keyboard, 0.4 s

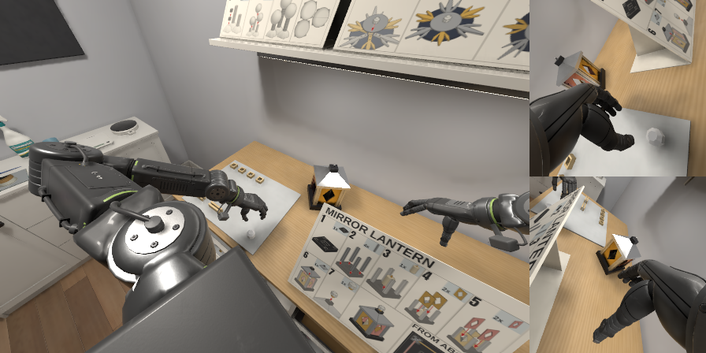R 413 413 243, 0 100 0, -45 0 89, 81, tips 13 -10 103, 18 89 104, 3 90 105, -11 90 102, -24 88 86. L -38 539 353, 0 100 1, -98 0 -20, 42, tips 13 -12 105, 17 -67 105, 3 -66 106, -11 -67 102, -23 -69 92. Base. Head 52 44. Camera 654, 0 69 72, 100 0 0

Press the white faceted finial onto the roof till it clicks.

L> a8 f35 s9 e2
